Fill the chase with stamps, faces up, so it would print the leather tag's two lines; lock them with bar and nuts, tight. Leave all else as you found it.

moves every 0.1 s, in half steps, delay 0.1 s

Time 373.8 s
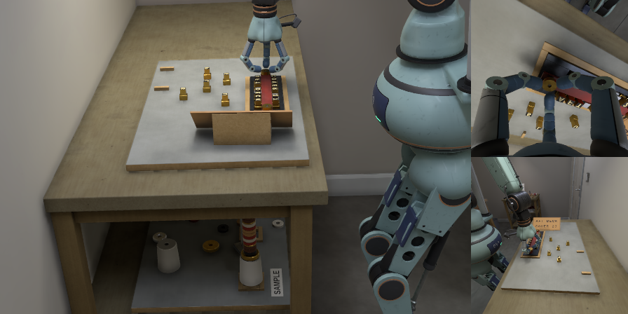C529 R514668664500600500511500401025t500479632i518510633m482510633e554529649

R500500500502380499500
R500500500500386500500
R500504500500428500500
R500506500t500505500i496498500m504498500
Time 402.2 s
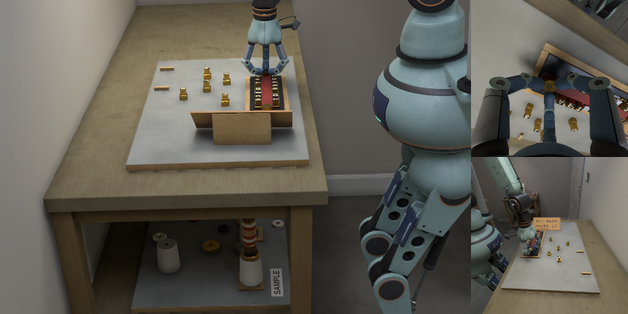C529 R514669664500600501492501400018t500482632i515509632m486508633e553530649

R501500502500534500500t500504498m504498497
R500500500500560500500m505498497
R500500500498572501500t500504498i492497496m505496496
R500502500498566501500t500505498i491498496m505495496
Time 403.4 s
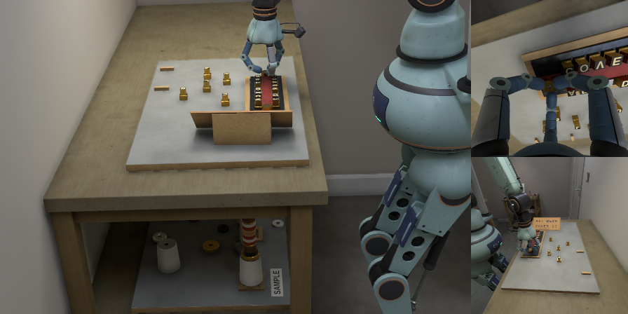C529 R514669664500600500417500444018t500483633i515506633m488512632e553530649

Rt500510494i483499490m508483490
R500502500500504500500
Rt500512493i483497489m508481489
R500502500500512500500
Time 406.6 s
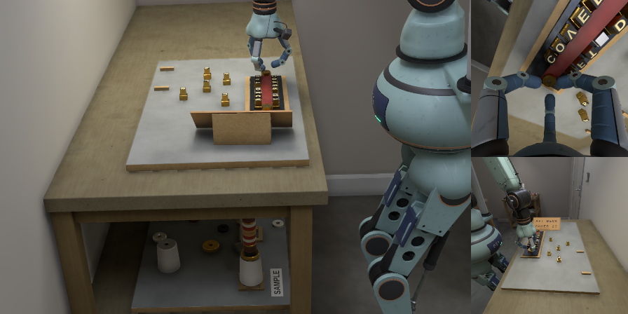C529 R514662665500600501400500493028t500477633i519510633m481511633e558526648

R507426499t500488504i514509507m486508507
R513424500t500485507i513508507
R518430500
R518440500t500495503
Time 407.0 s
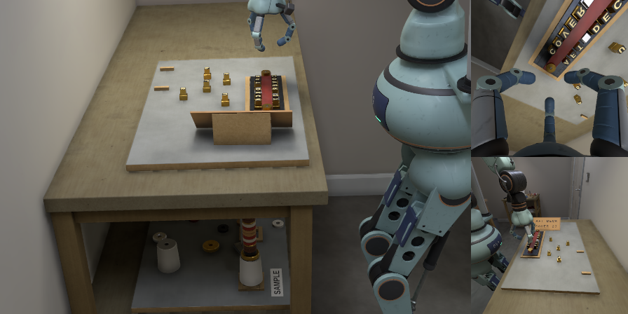C529 R516648664499600501400499493055t500465638i531518639m469518639e568520645

R516460500
R510480500499500498500
R503494500
hold
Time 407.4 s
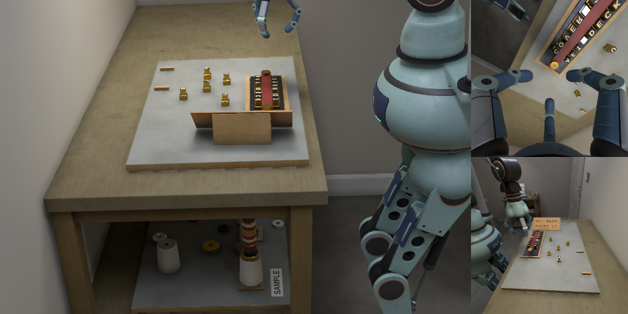C529 R519641664500600500400500493059t500462640i533519639m468519640e577517642

hold
hold
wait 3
R497508500500510500500t500507496i490494493m510494493
R494518499500520500500t500512493
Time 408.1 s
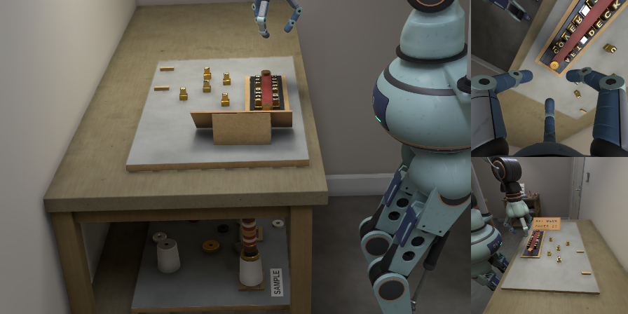C529 R519641664500600500400500494059t500462640i533519639m468519640e576517643

R488534502500540500500i491495494m509494494
R486548501498556501500i493496498m506496498
R483558501498562501500m505497500
R483564501500560500500t500502500i496498500m504498500
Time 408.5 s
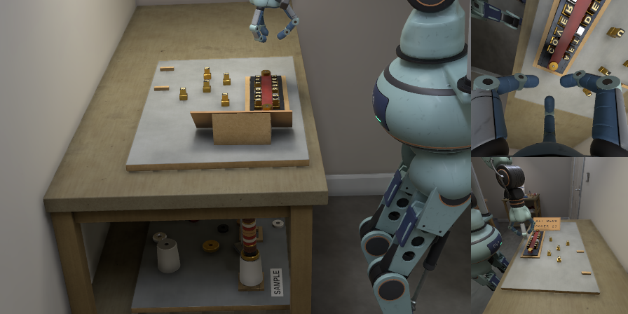C529 R516649665500600500404500526034t500474633i522512633m478512633e567521645

R487562500500544500500t500504500
R494556499500526500500t500505499i498499498m502499498
R497540500t500508497i493496495m507496495
R500524500t500501499i497498498m503498498
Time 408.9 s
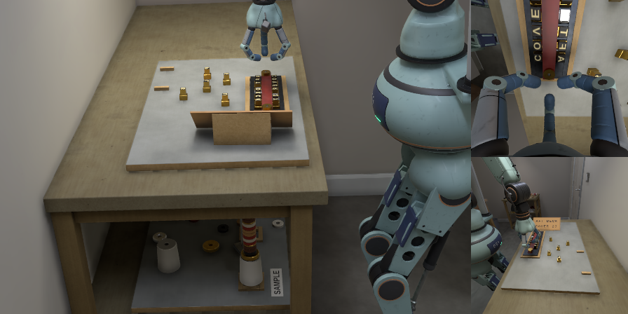C529 R514662665501600500415501553027t500478632i518511632m482511632e557527648

Rt500499501i501501502m499501501
R500502500i504502503
hold
hold
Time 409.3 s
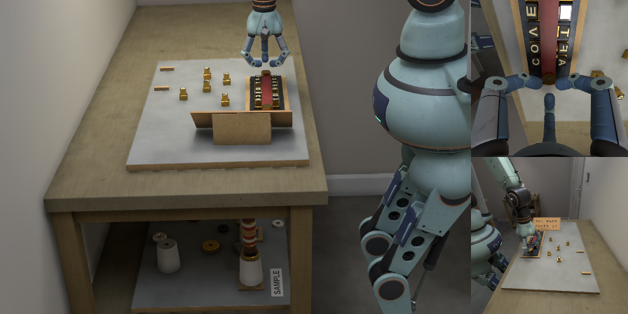C529 R514664665501600500415501552025t500479633i518510632m483510632e557527648

hold
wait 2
R502506499
R502512499
R502516499
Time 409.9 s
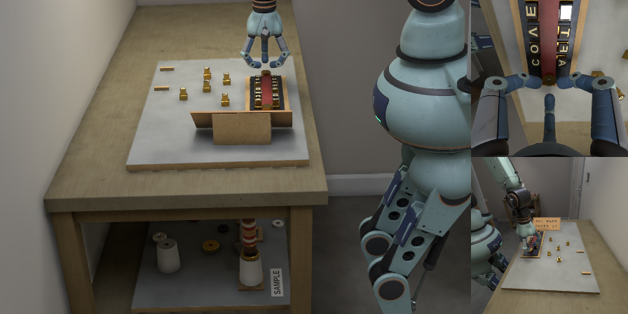C529 R514665664500600500415500552027t500479633i519511632m482511632e556528649

R500520500
R500518500
R500514500t500506500i496498500m504497500
R500508500
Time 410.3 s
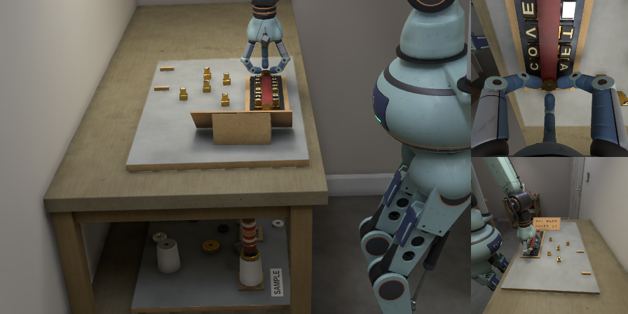C529 R514668664501600500415501552027t500479633i519511632m482511632e554530649

R500504500i496498500
Rt500499500i496498500m504498500
R500502500500506503500i496498500m499500500
R500502500500532503500t500503498i496498497m504497497
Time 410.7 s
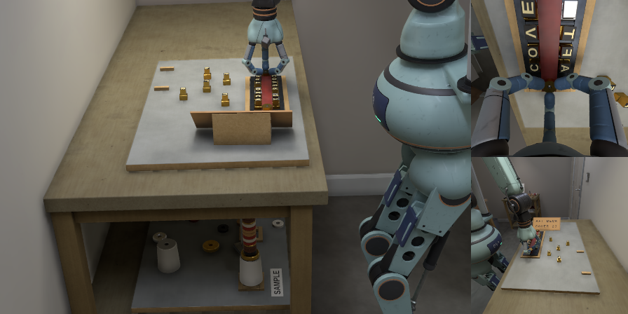C529 R514669664500600500416500554019t500482633i515508633m485509633e553530650

R500502500500558500500i496498497m505497497
R500502500499570498500t500504498
R500502500500568500500m504497498
R500502500500544500500t500504498i493500496m504495497
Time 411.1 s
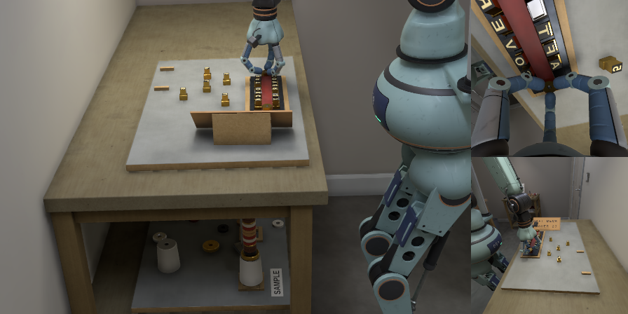C529 R514669664500600500443500583018t500483632i516506633m486510632e553530650

Ri491501496m504494497
Rt500504498i490502495m504492496
R500502500500502500500i489502495m505491496
R500502500500510500500t500505497i488502494m506491494
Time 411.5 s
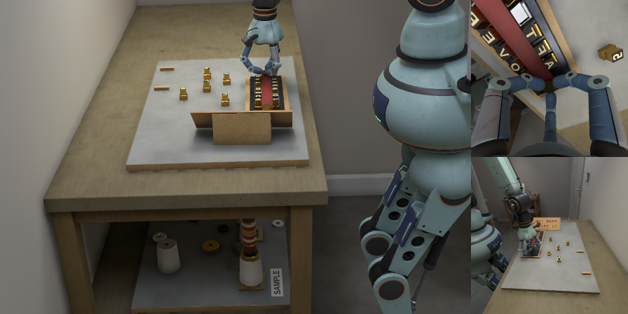C529 R514669664500600500454500589018t500484632i517505633m486511632e553530650

R500502500500550500500i487502493m506490494
R500502500498586501500
R500502500498566501500t500507496i488497493m507488493
R502502499500528500500t500509495m506485492
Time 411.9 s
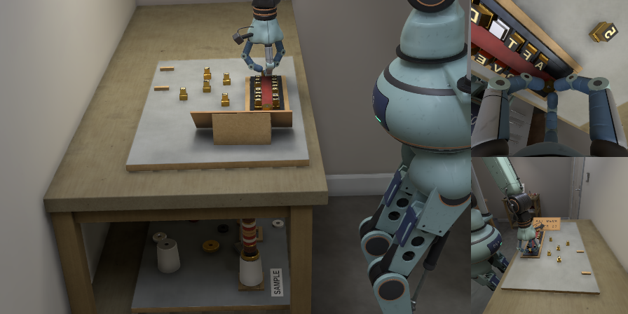C529 R514669665500600500492500600018t500482632i513509632m488513632e553530650

hold
Rt500510495i488496493m506482491
R502502499500510500500t500510494i487495492m506481490
R502502499500550500500
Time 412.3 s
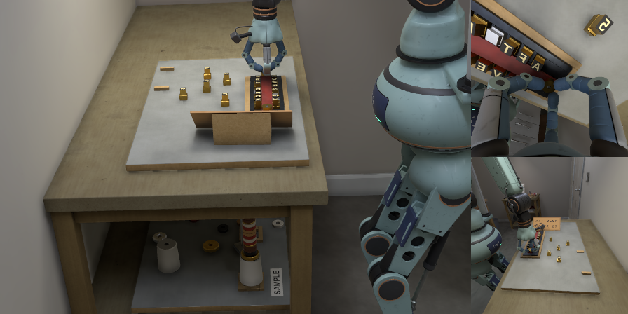C529 R514669665500600500499500600019t500482633i514508632m489514632e553530650

R500502497500586500500t500512493i486495490m507480488
R500502497499568498500i485497491m507478488
Rt500513492i485498491m507476487
R503502497500508500500
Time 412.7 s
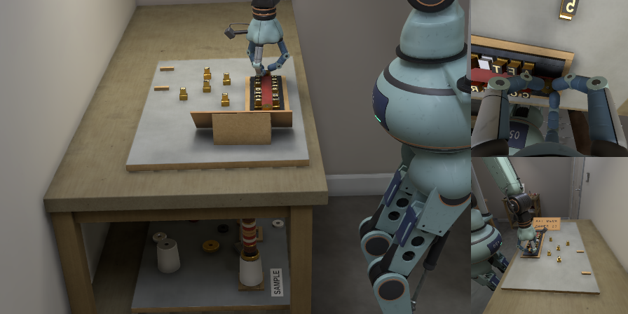C529 R514669665500600499539500592018t500482633i513506631m491515632e553530650

Rt500515490i484498490m506474485
hold
R502502496500508500500t500516490m507473484
R502502496500548500500t500517489i483498489m508473483
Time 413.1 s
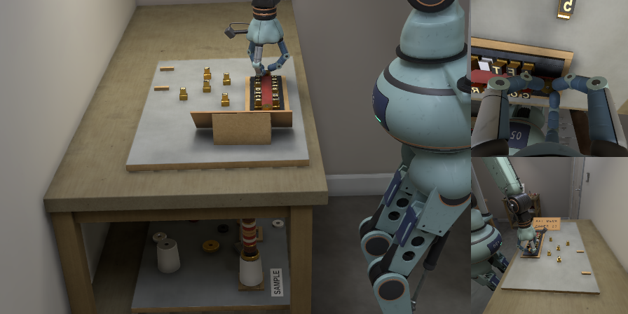C529 R514669665499600499541501591017t500482633i513506631m491515632e553530650

R502502496500582500500
R502502496500564500500t501516490i481498488m507471482
Rt501518487m506469481
hold
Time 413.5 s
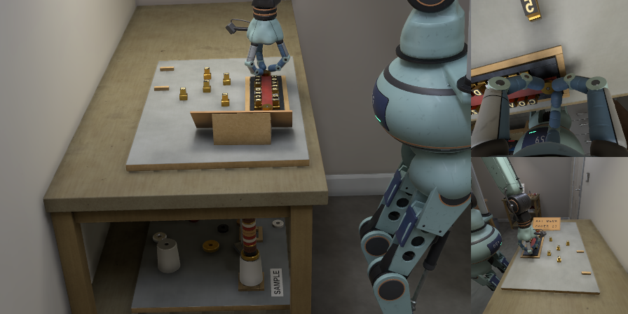C529 R514669665499600500573501569017t500482633i513505631m494517631e553530650

R505502496500502497500t501519486i481498487m506468480
hold
Rt501518487i480498486m507468479
R505502496502496499500t501514491i486495490m510475482
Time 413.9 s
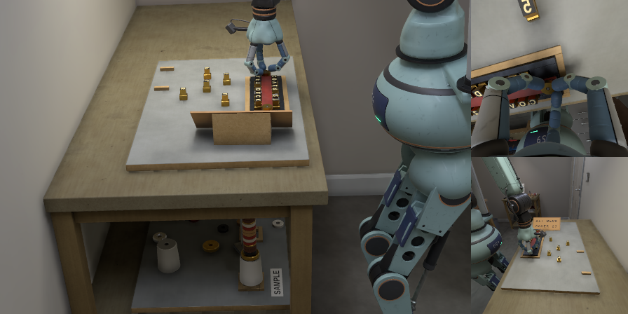C529 R514669665500600500573501568017t500483633i513505631m495517631e553530650

R505502496502470499500t500505497i494499497m504492495
R503500495502444499500t500499500i501501500m499501500
R505498496502456499500t500497500i504501500m496503501
R505494496500482500500t500494500i506501500m494504501
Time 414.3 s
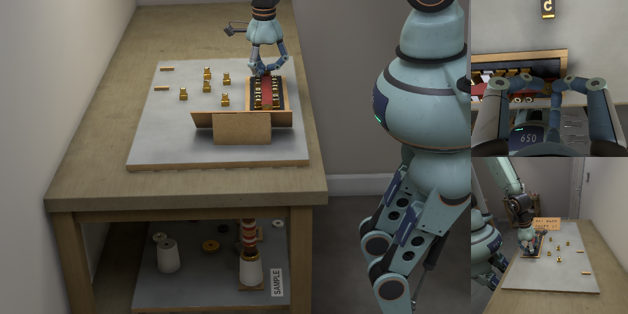C529 R514669665500600500554500584016t500482632i512507631m495516630e553530650

Ri507503500m489500501
R500498500t500498500i505504501m490496501
hold
Ri501502501m495495501
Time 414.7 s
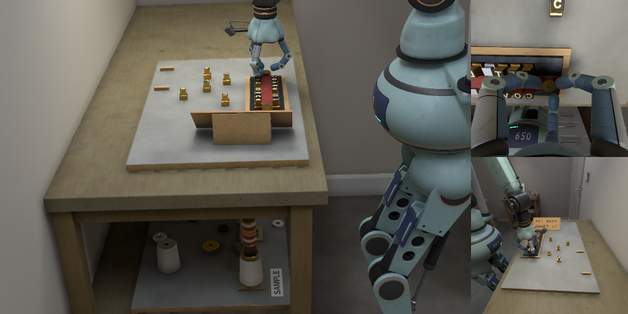C529 R514668664500600500551500586028t500477633i519510632m484515632e554530649

R500498500t500501500
R500488500
R500472500m499499500
R503450500
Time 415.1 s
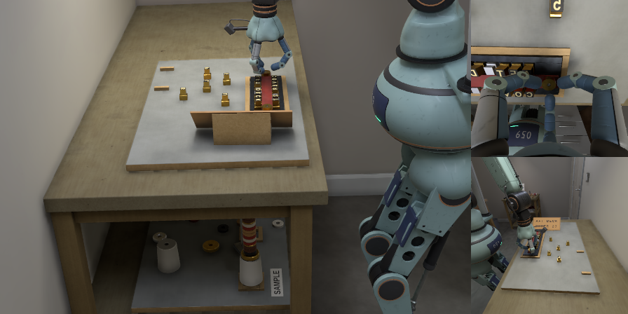C529 R514665664499600500551500586028t500478633i519511632m481512632e556528649

R507430499t500494500i505503500m494503500
R520420499500502500500t500488503i514508507m486508507
R538420499500506500500t500486506
R551428499499508498500
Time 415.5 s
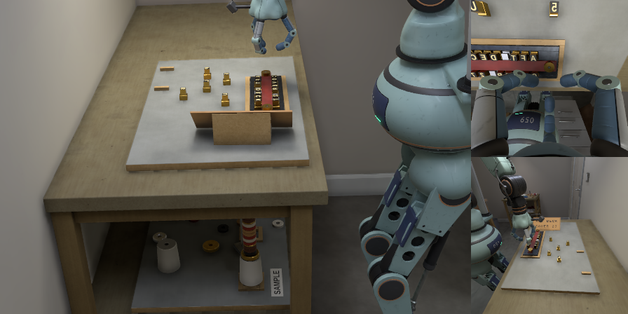C529 R518649664499600500552501585050t500468635i529517637m471517638e571519644

R557442500500508497500m496502502
R546464499
R528486500500504500500
R511498501
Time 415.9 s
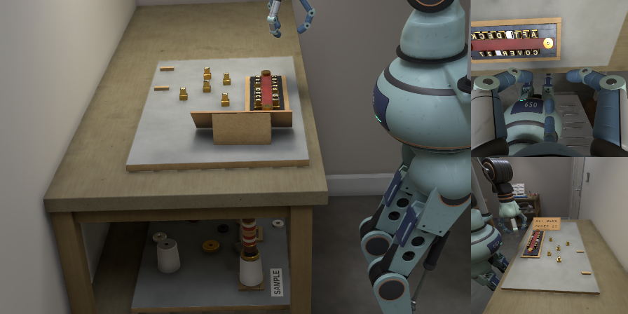C529 R528641664499600500556500583059t500463639i533519639m467519640e583514641

hold
Rt500499501
hold
hold
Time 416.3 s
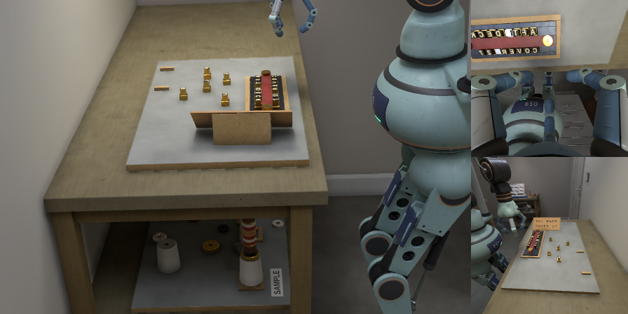C529 R528641664499600500556500583059t500463639i533519639m467519640e583514641

hold
hold
hold
hold
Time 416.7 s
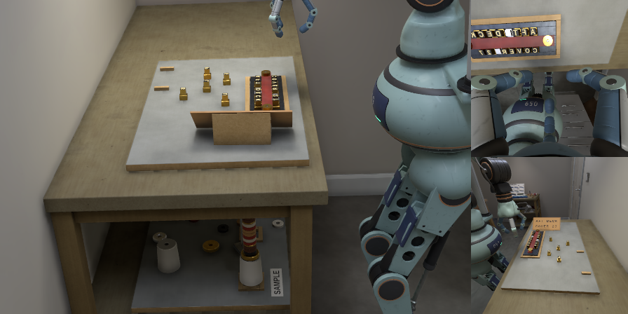C529 R528641664499600500556500583059t500462640i533519639m467519640e583514641

hold
hold
hold
hold
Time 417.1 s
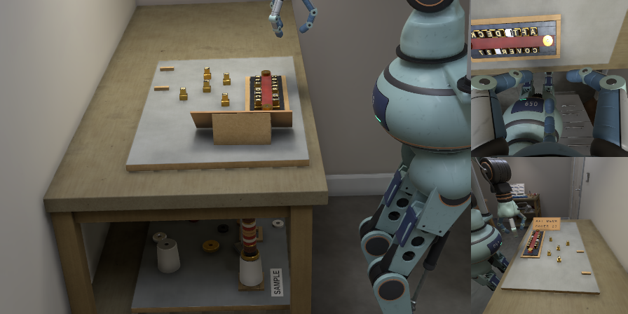C529 R528641664499600500556500583059t500462640i533519639m467519640e583514641

done
